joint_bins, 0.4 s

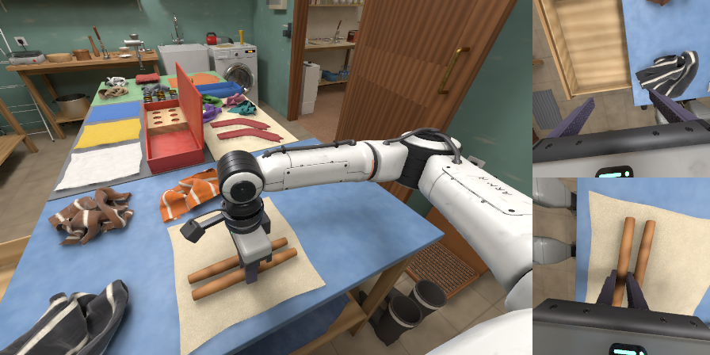R joints 81 34 -86 113 82 -92 -11, 392 -107 824, 0 0 -100, 100 0 0, 23. L joints -22 115 29 103 113 -90 23, 400 418 990, 0 0 -100, 0 -100 0, 128. Torso joints 295. Base. Head -25 38. Camera 148 -36 1277, 71 -33 -62, -42 -91 0

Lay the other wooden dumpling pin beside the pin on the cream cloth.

126 127 127 127 125 130 129 0 128 128 128 128 128 128 128 255 128 128 128 128 128 128
